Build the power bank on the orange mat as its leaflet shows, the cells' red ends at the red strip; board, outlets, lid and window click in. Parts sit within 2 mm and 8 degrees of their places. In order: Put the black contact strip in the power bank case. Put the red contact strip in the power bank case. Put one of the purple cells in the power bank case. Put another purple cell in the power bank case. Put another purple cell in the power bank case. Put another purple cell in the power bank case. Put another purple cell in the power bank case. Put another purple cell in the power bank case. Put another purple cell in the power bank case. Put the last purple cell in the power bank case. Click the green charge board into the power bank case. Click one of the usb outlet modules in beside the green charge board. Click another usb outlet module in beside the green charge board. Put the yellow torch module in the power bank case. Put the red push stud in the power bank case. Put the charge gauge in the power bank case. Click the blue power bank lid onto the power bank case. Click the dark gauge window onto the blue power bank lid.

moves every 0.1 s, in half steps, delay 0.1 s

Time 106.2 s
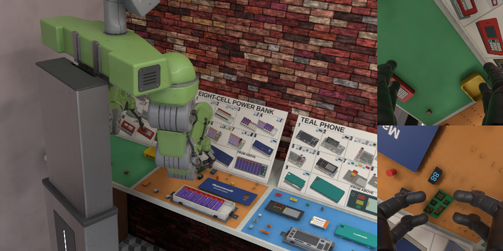C526 R521747655502600505400502499036t518474631i518526631m482526631r482474631e504698577 L441727701500600500596500528126t518574647i518426647m482426647r482574647e434685627

R501498507499538497500
R501498507496538498500
R502500510496538498500
R504500511497538501500
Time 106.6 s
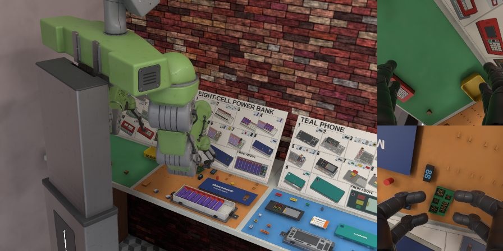C526 R521747657504600502404503526036t518474631i518526631m482526631r482474631e504697580 L441727701500600500596500528126t518574647i518426647m482426647r482574647e434685627

R502502510497536501500
R503500508497532501500
R502500505498526499500
R501498503500520500500
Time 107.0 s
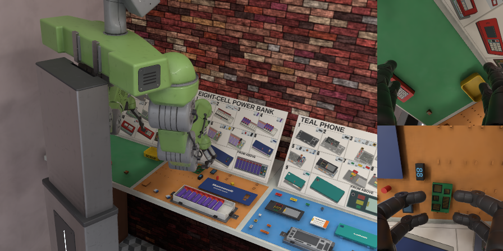C526 R522748659503600498414504551036t518474631i518526631m482526631r482474631e505694585 L441727701500600500596500528126t518574647i518426647m482426647r482574647e434685627

R500498500500512500500
R501498498500506500500
hold
hold
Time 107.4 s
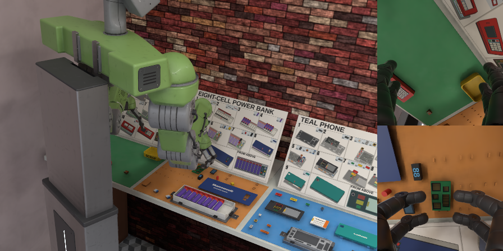C526 R522748659503600498417504556036t518474631i518526631m482526631r482474631e505693585 L441727701500600500596500528126t518574647i518426647m482426647r482574647e434685627

hold
R499508497
R499518497502500501500
R499526497
R498526499501502503500
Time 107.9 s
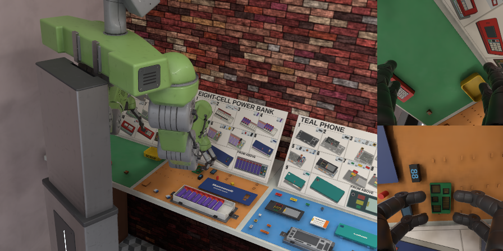C526 R522750659503600498417503556036t518474631i518526631m482526631r482474631e505694585 L441727701500600499596500528126t518574647i518426647m482426647r482574647e434685627

R499520497
R499512497
R499506497
hold
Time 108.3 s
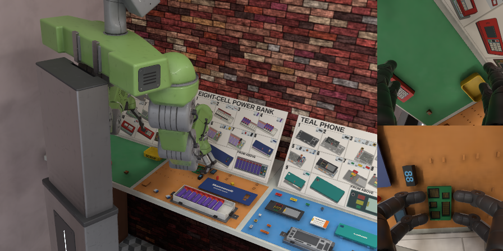C526 R521754660502600498418503557036t518474631i518526631m482526631r482474631e505694585 L441727701500600499596500528126t518574647i518426647m482426647r482574647e434685627

hold
Rt500505500i500497500m500497500r500503500
Rt500508500i500494500m500492500r500509500
Rt500506500m500490500r500510500
Rt500498500i500498500m500495500r500505500
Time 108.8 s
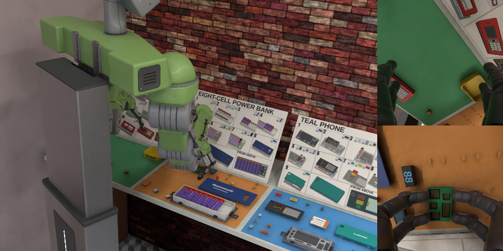C526 R521754660502600498418503557029t518479631i518523631m482522631r482478631e505694585 L441727701500600499596500528126t518574647i518426647m482426647r482574647e434685627

Rt500499498i500497498m500497498r500502498
Rt500502497i500494496m500495496r500506496
Ri500494497m500495497
hold
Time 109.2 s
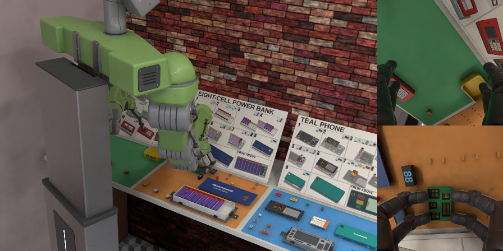C526 R521754660502600498418503557028t518478630i518522630m482522630r482478631e505694585 L441727701500600500596500528126t518574647i518426647m482426647r482574647e434685627

Ri500494498m500494498r500507497
Rt500503499i500493497m500493497r500508497
Rt500504499i500492497m500492497r500509496
R501498494
R504488487
R508474475t500504498
R515462452502498501500
R520458427503498504500
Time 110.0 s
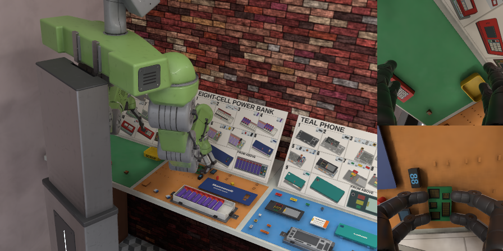C526 R522752657502600498418503557028t518478630i518522630m482521630r482478631e505695583 L441727701500600499596500528126t518574647i518426647m482426647r482574647e434685627

R527462409502498505500
R532470400502496505500
R532482395502496505500
R532492393502498505500
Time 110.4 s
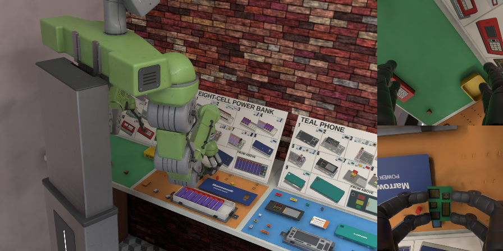C526 R527744640499600501417499555028t518478630i518522630m482521630r482478631e506701568 L441727701500600499596500528126t518574647i518426647m482426647r482574647e434685627

R533498392502498505500
R533502392502496505500
R533502392502496505500
R534502394499498506500
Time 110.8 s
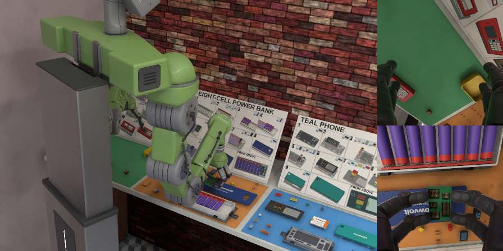C526 R534744619495600504416494553028t518478630i518522630m482521630r482478631e504706551 L441727701500600499596500528126t518574647i518426647m482426647r482574647e434685627

R532504398500498504500
R529508405500498504500
R524510420501498503500
R519508438501498503500
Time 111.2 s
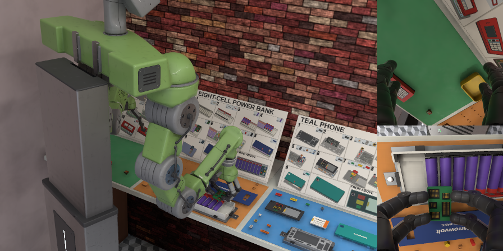C526 R540744598491599506415489552028t518478630i518522630m482521630r482478631e499706538 L441727701500600499596500528126t518574647i518426647m482426647r482574647e434685627

R514506458
R508504470
hold
R501500494
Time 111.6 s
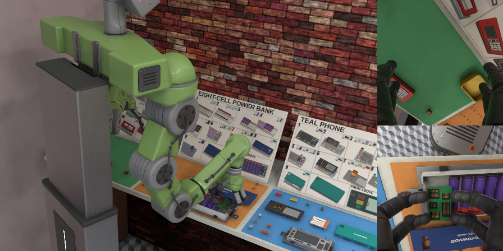C526 R543746588490599506415488551028t518478630i518522630m482521630r482478631e495706534 L441727701500600499596500528126t518574647i518426647m482426647r482574647e434685627

R501498498
hold
R498500499
R498510499
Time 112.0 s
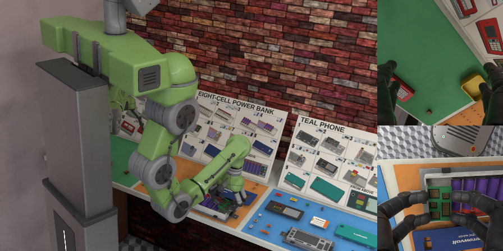C526 R543746588490599506415488551028t518478630i518522630m482521630r482478631e496706534 L441727701500600500596500528126t518574647i518426647m482426647r482574647e434685627

R499518497
R501520498499498502500
R501516498i500494497m500494497r500507497
R499510497t500501499i500498499m500498499r500502499
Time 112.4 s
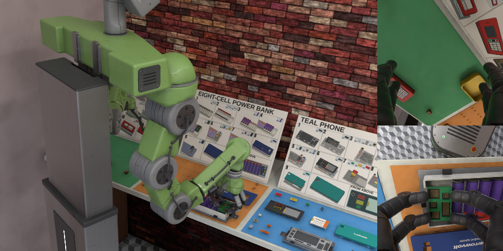C526 R543749588489599505415488551028t518478630i518522630m482521630r482478631e495707534 L441727701500600500596500528126t518574647i518426647m482426647r482574647e434685627

Rt500499500i500501500m500501500r500499500
Rt500498500r500498500
Rt500497500i500503500m500502500r500497500
Rt500498500m500503500
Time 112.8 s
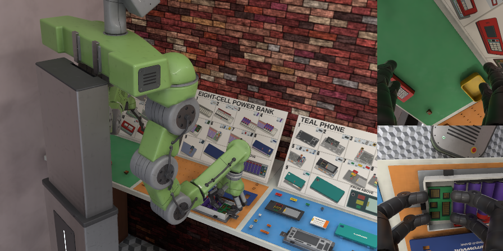C526 R543750588489599505414488550030t518476630i518522630m482522630r482477631e495707534 L441727701500600500596500528126t518574647i518426647m482426647r482574647e434685627

Rm500502500r500499500
hold
hold
R497488501t500498500i500502500m500503500r500498500
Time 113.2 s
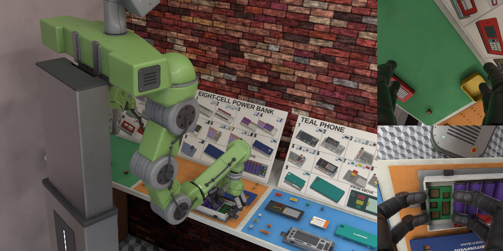C526 R543750588489599505414488550034t518475630i518524630m482524630r482475631e495707534 L441727701500600500596500528126t518574647i518426647m482426647r482574647e434685627

R495478502t500493501i500508501m500510501r500492500
R486480506502500501500t500490505i500511505m500512505r500489505
R479488510503502504500m500509505
R474494512
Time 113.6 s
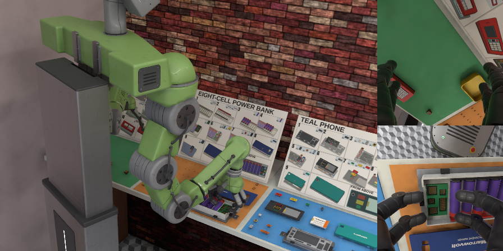C526 R542747589489599506414487550050t518467633i518533634m482534633r482467634e495706534 L441727701500600500596500528126t518574647i518426647m482426647r482574647e434685627

R474494512503500504500
R478500509e494498495
R485508508e495500496
R491514505502500501500e497502496
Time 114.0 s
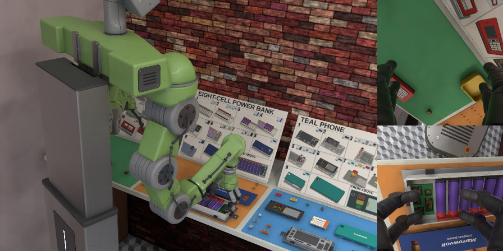C526 R537746592487599507415485550055t518465635i518535635m482536636r482464636e495706534 L441727701500600499596500528126t518574647i518426647m482426647r482574647e434685627

R497514501t500500501
R499514497t500501500
R499516497t500499501
R496516498
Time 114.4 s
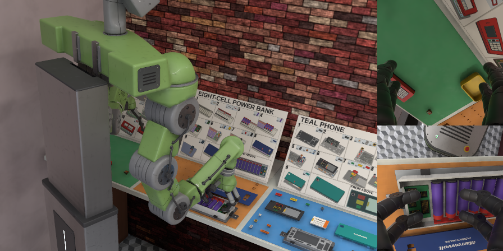C526 R537748593488599508415485551053t518467634i518535635m482536636r482466634e494707533 L441727701500600500596500528126t518574647i518426647m482426647r482574647e434685627

R496514498t500497502
Rt500497503r500497502
Rt500496503r500497503
hold
R496506498t500496503
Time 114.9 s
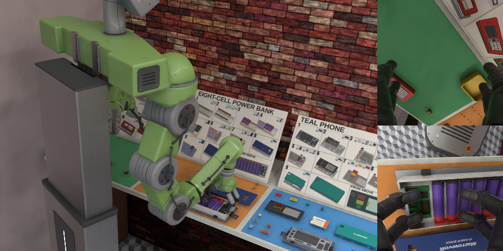C526 R537749592488599508415486551054t518466634i518535635m482536636r482466634e494707533 L441727701500600500596500528126t518574647i518426647m482426647r482574647e434685627

R498502499t500496504r500496503
R499498497t500496503
R499496497t500500499i500497496m500497496r500502497
R498484499t500509495i500492495m500491495r500509495
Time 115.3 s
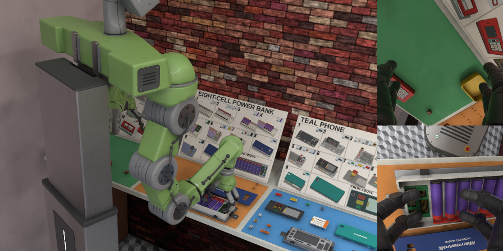C526 R536748593487599507415485551055t518464636i518535635m482536636r482464636e494706533 L441727701500600500596500528126t518574647i518426647m482426647r482574647e434685627

R490468502502502501500t500513495i500488496m500488496r500512495
R463462515502504496500t500510496i500489498m500489498r500511497
R433468532501506494500i500489499m500489499r500509498
R412478543502508492500i500495500m500495500r500506500
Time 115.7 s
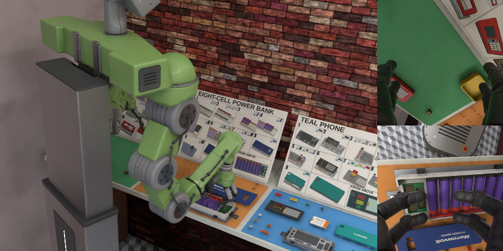C526 R533743594488599508416485552034t518475631i518525631m482525631r482474631e494705533 L441727701500600499596500528126t518574647i518426647m482426647r482574647e434685627

R405486549503510490500t500505500i500495500m500495500r500505500
R401492552503510490500i500497500m500497500r500505500
R401498552502510492500m500497500
R399502551502510492500t500503500
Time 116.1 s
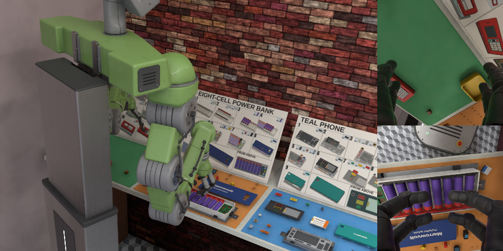C526 R512740605497600509419492558021t518480631i518518631m482518631r482482631e494708532 L441727701500600500596500528126t518574647i518426647m482426647r482574647e434685627

R402504550503510490500t500500499i500498499m500497499r500502499
R408512546503510490500t500502499i500494498m500494498r500505498
R416520543503508495500t500500499i500499500m500499500r500501500
R431524535502506496500t500503499i500497499m500498499r500503499
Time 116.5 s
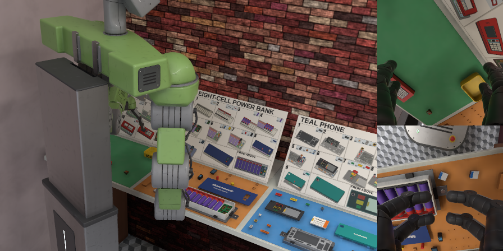C526 R495741615505599510422498563018t518482630i518515630m482515630r482485630e495709537 L441727701500600500596500528126t518574647i518426647m482426647r482574647e434685627

R447524527502504496500t500501501i500503501m500503501r500497501
R463518515502504496500
R478512509
R490506502r500499501
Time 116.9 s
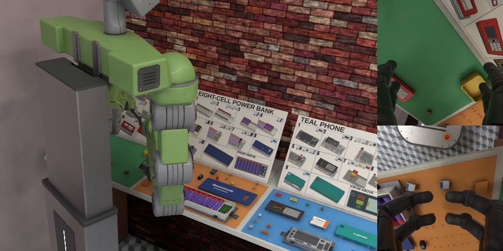C526 R483746621509599510425501566016t518483630i518515630m482515630r482485630e493710544 L441727701500600499596500528126t518574647i518426647m482426647r482574647e434685627

hold
hold
R501498498
R501500498
